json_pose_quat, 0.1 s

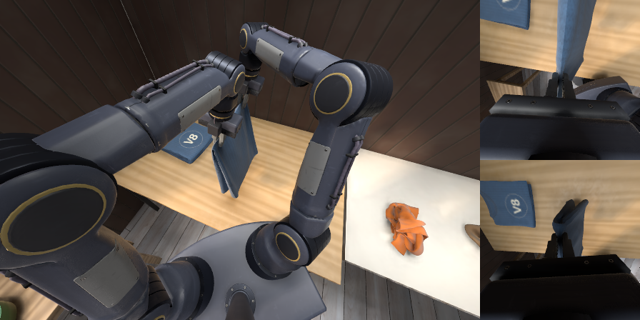R 541 -216 403, 12 13 -98, -65 -74 -17, 9. L 387 -80 402, 12 13 -98, -65 -74 -17, 9. Base. Head -20 55. Camera 39 -28 790, 54 -19 -82, -34 -94 0
{"right": {"position": [0.541, -0.216, 0.403], "rotation": [0.081, -0.932, 0.353, -0.032], "gripper": 0.009}, "left": {"position": [0.387, -0.080, 0.402], "rotation": [0.081, -0.931, 0.355, -0.033], "gripper": 0.009}, "base": [0.000, 0.000, 0.000], "head": [-0.347, 0.958]}

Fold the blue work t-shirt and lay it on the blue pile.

{"right": {"gripper": 0.008}, "left": {"position": [0.386, -0.080, 0.402], "gripper": 0.008}, "base": [0.038, 0.028, 0.006]}
